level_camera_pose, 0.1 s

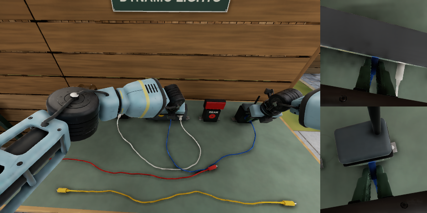R 448 485 465, 2 91 42, 100 0 -5, 12. L 54 485 487, 3 91 42, 100 -1 -5, 11. Base. Camera 539, 0 65 76, 100 0 0
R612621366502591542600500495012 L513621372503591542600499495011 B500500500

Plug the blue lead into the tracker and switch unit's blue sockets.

R612621366502591542600500495028 L513621372503591542600499495028
